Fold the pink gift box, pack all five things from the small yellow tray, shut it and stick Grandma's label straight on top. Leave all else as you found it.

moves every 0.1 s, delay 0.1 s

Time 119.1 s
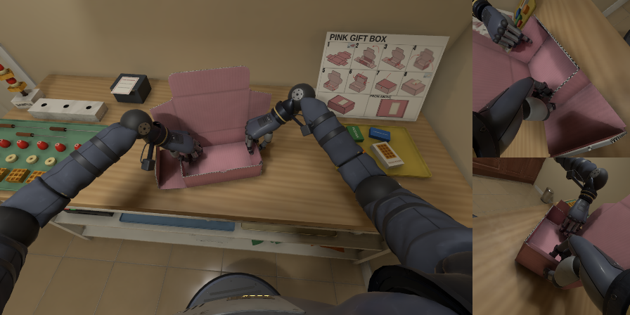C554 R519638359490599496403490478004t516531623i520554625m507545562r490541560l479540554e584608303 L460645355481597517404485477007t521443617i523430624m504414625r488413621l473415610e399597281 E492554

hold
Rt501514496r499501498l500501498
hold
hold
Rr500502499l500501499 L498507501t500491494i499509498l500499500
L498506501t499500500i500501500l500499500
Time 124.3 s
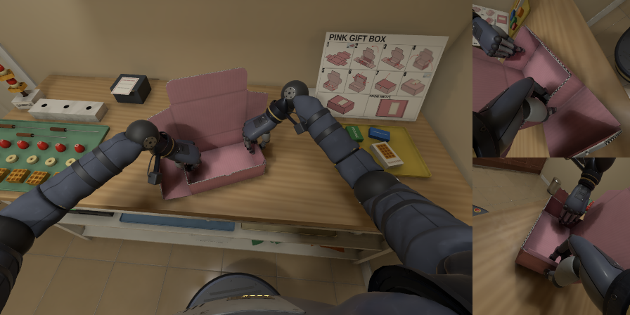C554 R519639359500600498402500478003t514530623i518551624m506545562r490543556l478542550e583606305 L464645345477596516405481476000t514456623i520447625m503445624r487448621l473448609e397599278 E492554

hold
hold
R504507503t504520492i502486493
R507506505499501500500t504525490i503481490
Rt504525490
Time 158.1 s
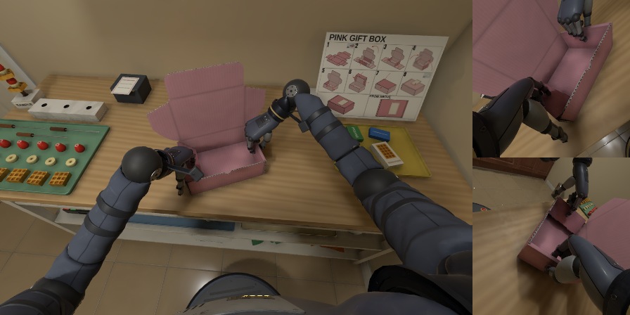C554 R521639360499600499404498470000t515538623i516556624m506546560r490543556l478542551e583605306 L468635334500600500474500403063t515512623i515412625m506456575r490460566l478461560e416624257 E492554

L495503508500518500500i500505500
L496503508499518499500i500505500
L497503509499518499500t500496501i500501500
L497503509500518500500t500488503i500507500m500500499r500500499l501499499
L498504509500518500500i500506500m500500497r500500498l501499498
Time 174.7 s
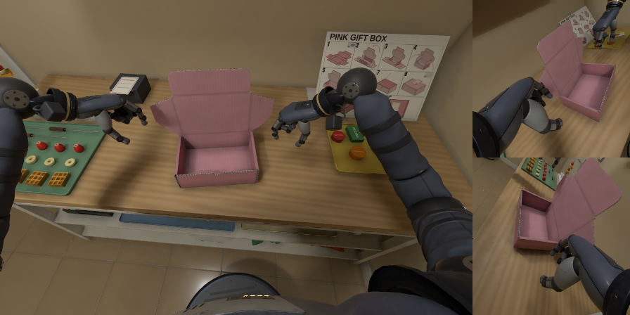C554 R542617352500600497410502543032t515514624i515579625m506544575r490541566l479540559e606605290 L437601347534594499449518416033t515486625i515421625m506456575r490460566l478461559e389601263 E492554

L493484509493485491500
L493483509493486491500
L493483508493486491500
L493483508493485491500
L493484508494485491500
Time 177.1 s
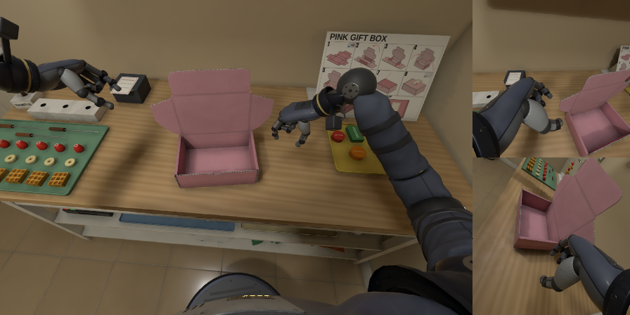C554 R542617352501600497410502543033t515514624i515580626m506544575r490541566l479540559e606605290 L429581356565576505508499400033t515486625i515421625m506456575r490460566l478461559e388595268 E492554

Rt500478498i506520498m499549544
Rt500483497i506513498m501557528
Ri504509498m502533509
Rt500497499m501519500
hold
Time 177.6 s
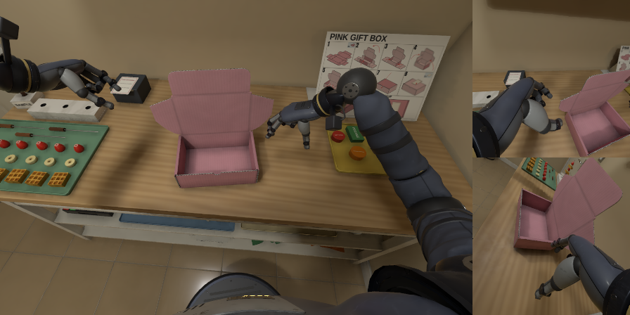C554 R542617352501600497410502543096t515489623i523605625m506599626r490541566l479540559e606605290 L429581356565576505508499400033t515486625i515421625m506456575r490460566l478461559e388595268 E492554

Rm500505500
hold
hold
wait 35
R507501501500505500500t500509502i500495501m500496500
R514502501500510500500t500510502m500489500
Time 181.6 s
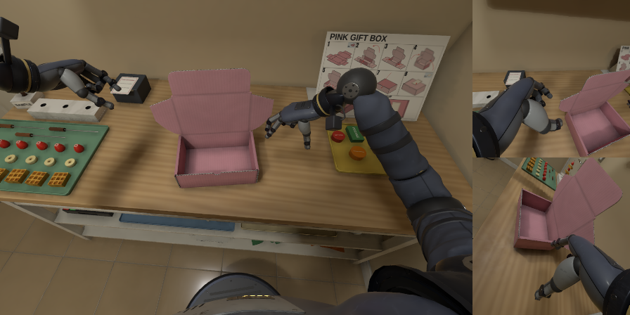C554 R542617352500600497410502544096t515488623i524605625m506606625r490541566l479540559e606605290 L429581356565576505508499400033t515486625i515421625m506456575r490460566l478461559e388595268 E492554

R517502501500513500500i500496500
R517502501500513500500t500504500m500495500
R519502501500514500500m500498500
R520502502500515499500
R522503502500516499500e507502486
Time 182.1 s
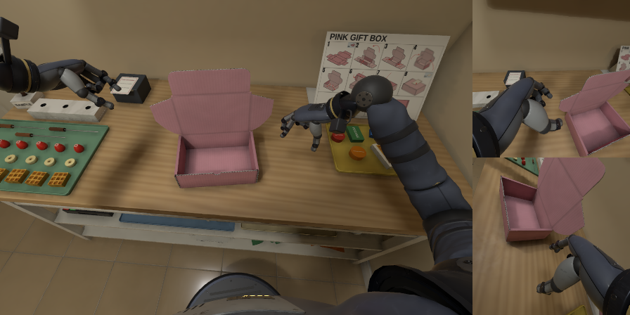C554 R552618353500600497424502565082t515499625i523595627m506596625r490541566l479540559e611605283 L429581356565576505508499400033t515486625i515421625m506456575r490460566l478461559e388595268 E492554

R523503502500517500500
R524503502500518500500t500503500i500507498m500498500r500500499
R524503502500518499500t500510501i500503499m500495500r500500498l500500499
R524503502500518499500t500499500i501503498m500501500r500499500l500499501
R524503502500518499500i501502499r500500501
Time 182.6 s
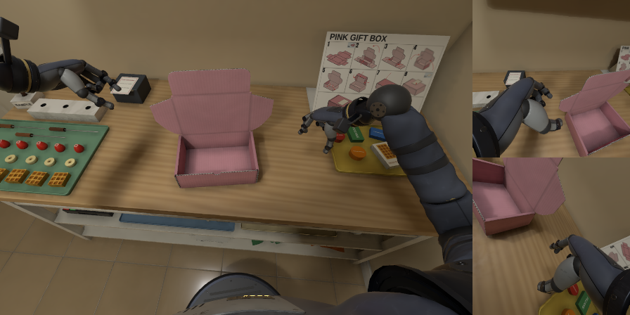C554 R564620354499600497449502586075t515504625i523596627m506592625r490541565l479540559e616605275 L429581356565576505508499400033t515486625i515421625m506456575r490460566l478461559e388596269 E492554

R524502502500518499500i501504498r500500501l500500501
R523502502500518499500i500504498
R523503502500518500500i500504498
R524503502501517500500i500505498
R524503502500517499500t500507501m500496500r500500499l500500499
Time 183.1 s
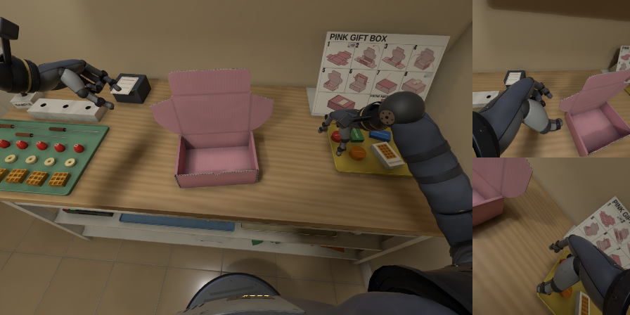C554 R577621355498600497481502598082t515499625i523595627m506596625r490540566l479539560e618605269 L429581356565576505508499400033t515486625i515421625m506456575r490460566l478461559e388595268 E492554

R524503502500518499500t500515501i500501500m500492500r500500497l501500497
R524503502500518499500t501521500i500497500m500490499
R523503502500518499500t500493499i501505498m500504500r500500501l500500501
R523502502500518499500i501504498
R524503502500518499500i500502498
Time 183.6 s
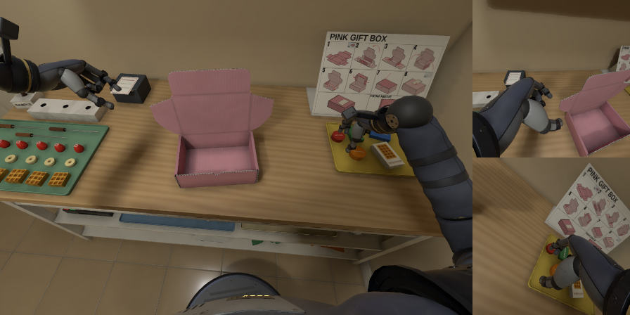C554 R590623356499600498514502599070t515508625i524596627m506591625r490540565l479539558e618606266 L429581356565576505508499400033t515486625i515421625m506456575r490460566l478461559e388596268 E492554

R524503502500518499500t500495500i500499500m500502500
R524503502500518500500t500499500i500498500
R523503502500517500500
R523503502500517499500
R523502502500518499500
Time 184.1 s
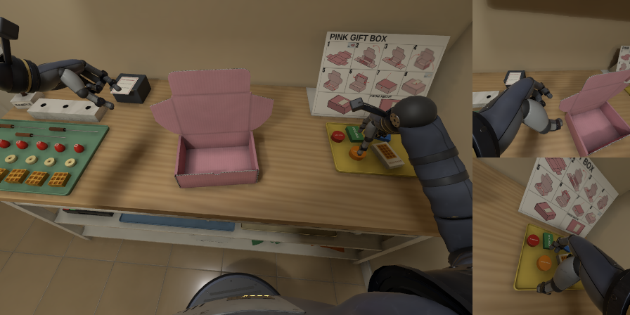C554 R603624357498600498546502589082t515499625i524596626m506595625r490540566l478539559e617608266 L429581356565576505508499400033t515486625i515421625m506456575r490460566l478461559e388596268 E492554

R524502502500518499500
R524503502500518499500
R524503502500518499500
R523503502500518499500
R523503502500518499500
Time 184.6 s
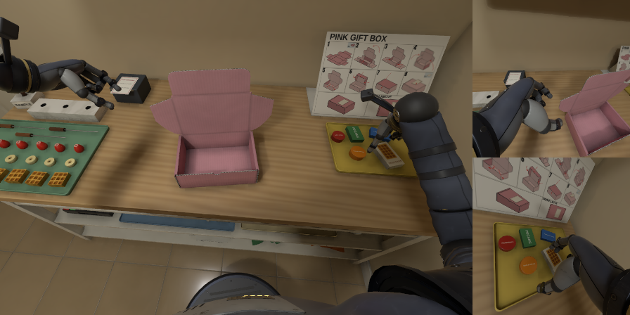C554 R617626358499600499573501568082t515499625i524596626m506595625r490540566l478539559e615608269 L429581356565576505508500400033t515486625i515421625m506456575r490460566l478461559e388596268 E492554

R523503502500518500500
R523503502500517500500
R522502502500516499500
R519502502500514499500
R516502502500512499500
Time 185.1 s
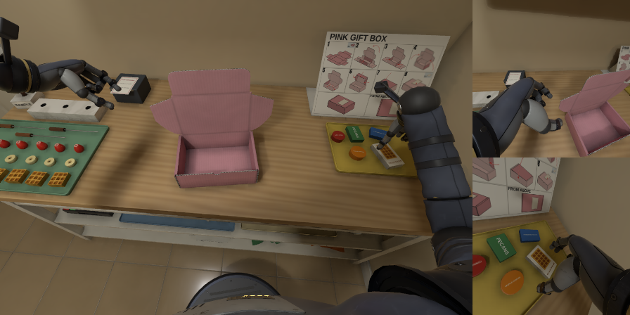C554 R629627359499600499591501541082t515499625i524596626m506595625r490540566l478539559e613608274 L429581356565576505508499400033t515486625i515421625m506456575r490460566l478461559e388596268 E492554

R515502501500512499500
R515501501500511499500
R514501501500510500500
R508501501501506500500
hold
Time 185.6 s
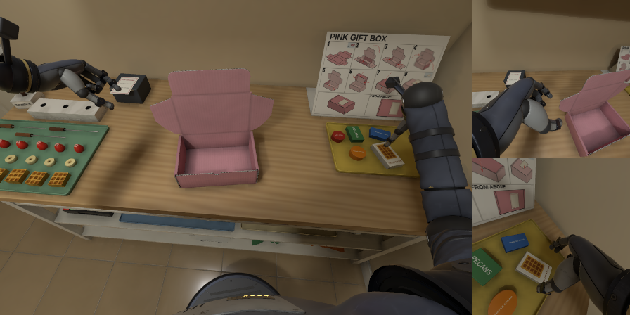C554 R637628360499600499598501522082t515499625i524596626m506595625r490540566l478539559e612607278 L429581356565576505508499400033t515486625i515421625m506456575r490460566l478461559e388595268 E492554

hold
hold
R500513501
R499527502
R499532502499501500500
R499530501
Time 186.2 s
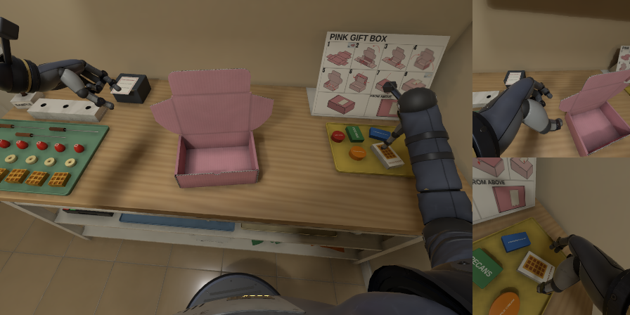C554 R637634361500600500598500522082t515499625i524596626m506595625r490540566l478539559e610609278 L429581356565576505508500400033t515486625i515421625m506456575r490460566l478461559e388595269 E492554

R499526500
R500520499
R500511500
R500504500
hold
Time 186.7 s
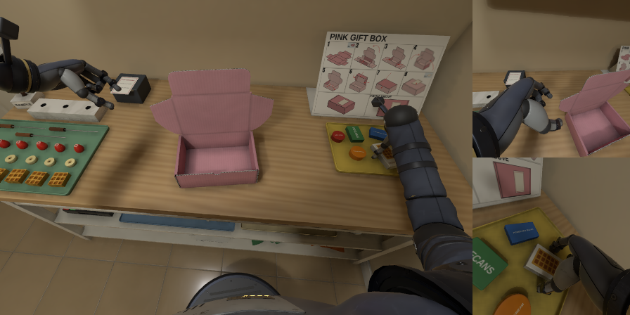C554 R636646361500600499598500521082t515499625i524596626m506595625r490540566l478539559e607612276 L429581356565576505508500400033t515486625i515421625m506456575r490460566l478461559e388596269 E492554

hold
Rt500503500i500496500m500495500
hold
Rt500503500i500496500m500495500
Rt500503500i500496500m500495500
Rt500503500i500496500m500495500
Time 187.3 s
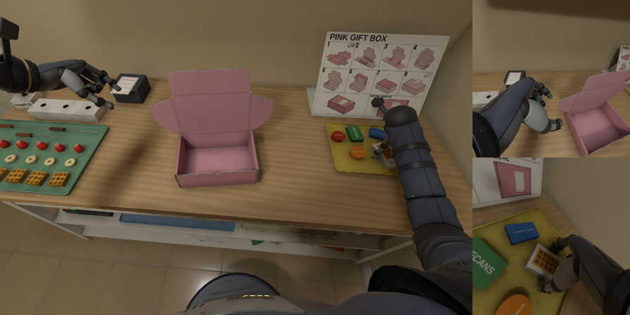C554 R636646361500600499598500521074t515502625i524592626m506591625r490540566l478539559e607612276 L429581356565576505508499400033t515486625i515421625m506456575r490460566l478461559e388596268 E492554

Rt500503500i500496500m500495500
Rt500503500i500496500m500495500
Rt500503500i500496500m500495500
Rt500503500i500496500m501495500
Rt500503500i500496500m501495500
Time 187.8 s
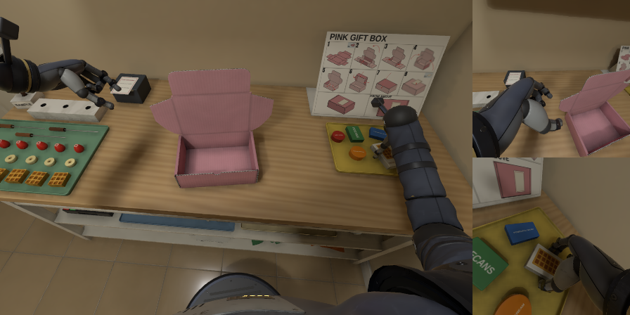C554 R636646361500600499598500521063t515506625i524585626m506583626r490540566l478539559e607612276 L429581356565576505508499400033t515486625i515421625m506456575r490460566l478461559e388596268 E492554

Rt500503500i500496500m500495500
Rt500503500i500495500m500494500
Rt500499500i500495500m500500499
Ri500495500
Ri500494500
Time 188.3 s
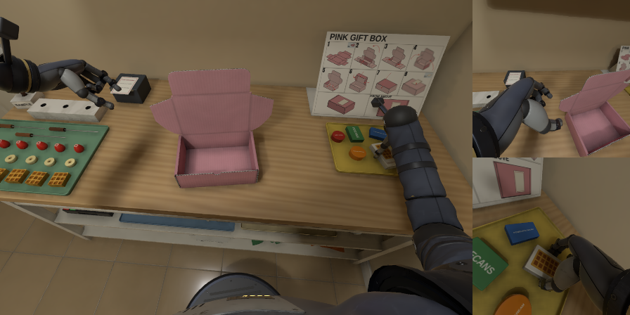C554 R636646361500600499598500521056t515507625i524579626m506578626r490540566l478539559e607612276 L429581356565576505508499400033t515486625i515421625m506456575r490460566l478461559e388596268 E492554

Rt500505500i500498500m500497500
Rt500513499i499497499m500493499r500500498l501500498
Rt501520499i499494499m500491499r500500497
Ri499492498l501500497
Rt501519498i499490498m499490498r500500497
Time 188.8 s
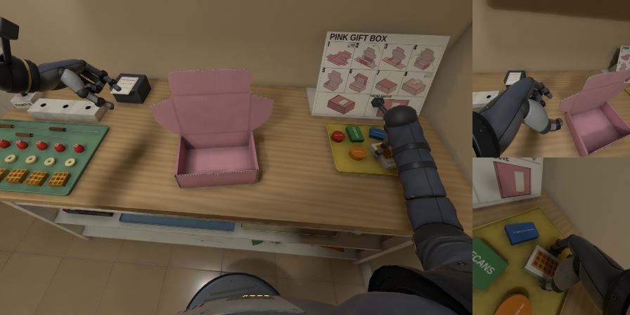C554 R636646361500600499598500521053t515509625i523577625m507577625r490540564l479539558e607612276 L429581356565576505508499400033t515486625i515421625m506456575r490460566l478461559e388595268 E492554

Rt501518498r500500497l501500498
Rr500500497l500500498
Rr500500497l500500498
R500491500e505496500
R500476500r500501497l500501498
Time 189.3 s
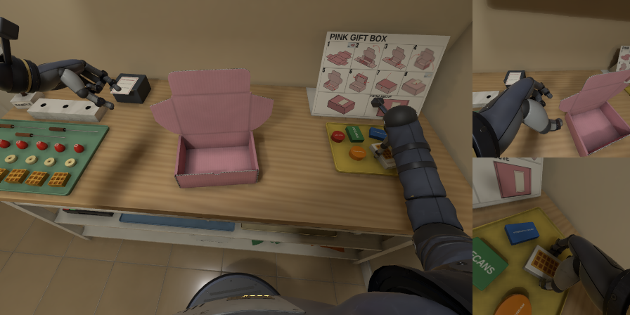C554 R636646361500600499598501521052t515509625i523576625m506576625r490540560l479539554e607612276 L429581356565576505508499400033t515486625i515421625m506456575r490460566l478461559e388595268 E492554

R494464500500498500500
R483461499500496500500
R470467498500494500500i500491499r499501499l500501498
R457481497500491500500
R450492496500489500500
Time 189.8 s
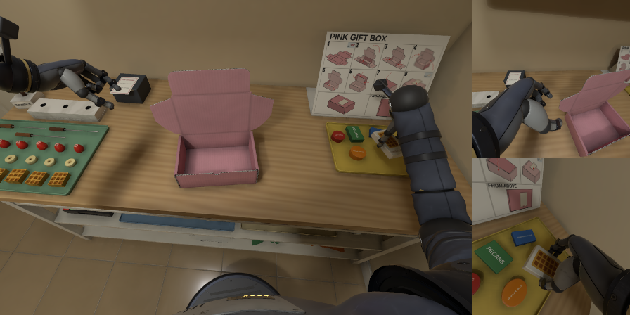C554 R627629361500600500596500528052t515509625i524576625m506576625r490541557l478541552e610609278 L429581356565576505508499400033t515486625i515421625m506456575r490460566l478461559e388595269 E492554

R449495496500488500500t500519498r500501499l500501499e491507500
R448495496499488501500e491506503
R449494496499489501500e488506506
R449494496500489501500e486506507
R448494497500489500500
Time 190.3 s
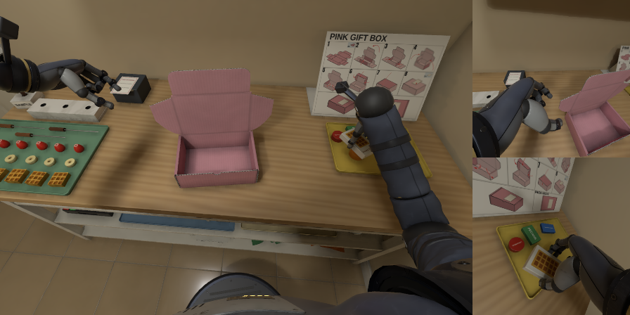C554 R599626358500600500588500548052t515509625i524576625m506576625r490542556l478542550e604613279 L429581356565576505508499400033t515486625i515421625m506456575r490460566l478461559e388595269 E492554

R450493498500489500500e503490513
R456494498500490501500e525470518
R463496497500491501500e527464520
R460496496499491501500e515468524
R453494496499490501500e504471528
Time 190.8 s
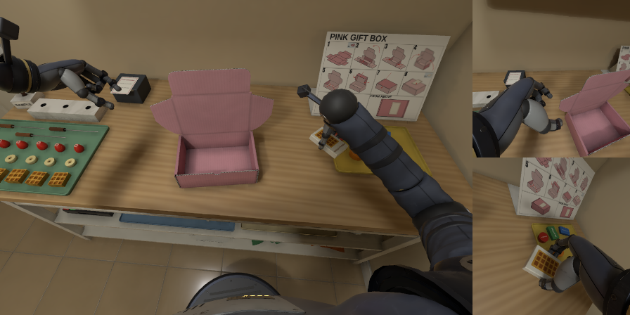C554 R574623357501600500577499564052t515509625i524576625m506576625r490542556l478542550e608605287 L429581356565576505508499400033t515486625i515421625m506456575r490460566l478461559e388596268 E492554

R449494496500489501500e496474530
R449494496500488501500e489478530
R449495496499487501500e482485528
R449495497499487501500e476491525
R448497496500486501500e471498521
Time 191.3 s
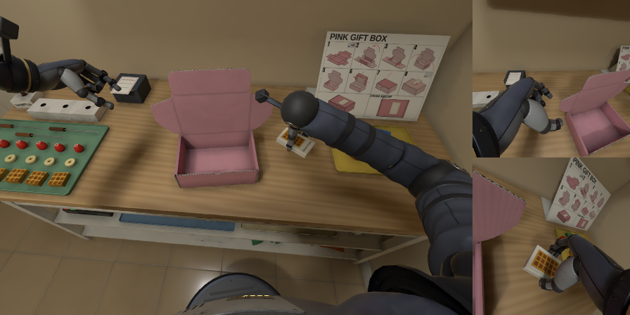C554 R547620355501600499561500579052t515509625i524576625m506576625r490542556l478542550e604593302 L429581356565576505508499400033t515486625i515421625m506456575r490460566l478461559e388595269 E492554

R448498496500485501500e469502518
R448499496500485501500e468503516
R448499496500484501500e468502514
R449500496500483500500e467501513
R449500495500483500500e467500512
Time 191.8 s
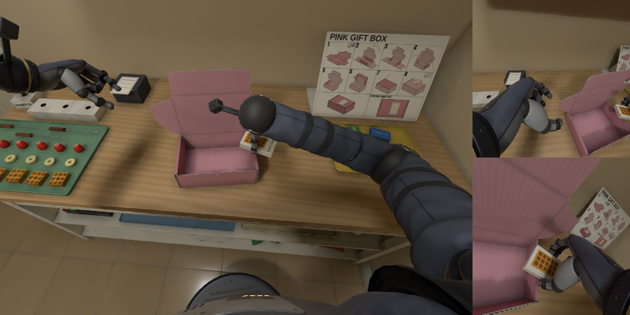C554 R518620353500600499536500593052t515509625i524576625m506576625r490542556l478542550e587593312 L429581356565576505508499400033t515486625i515421625m506456575r490460566l478461559e388595268 E492554

R448500495500484501500e467499510
R448500496500484501500
R449500496500484501500
R450500495500484501500
R456500496501486501500
